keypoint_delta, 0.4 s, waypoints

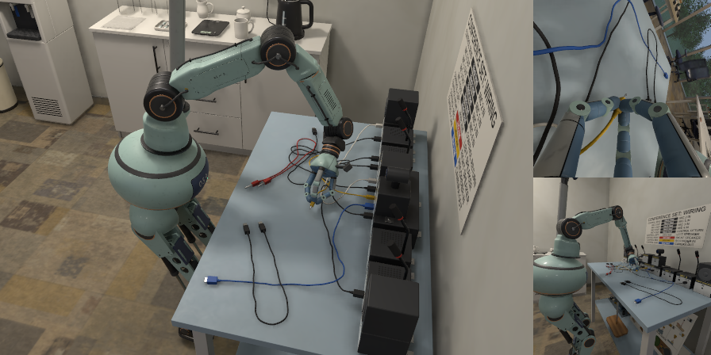R 148 965 1102, -34 57 -75, -91 -41 10, 3, tips 0 -12 145, 4 1 142, -10 9 145. Base. Camera 1027, 0 62 78, 100 0 0

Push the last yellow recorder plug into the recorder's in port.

R484462523568496488577500474t500509496i493497496m513489491 B500500500
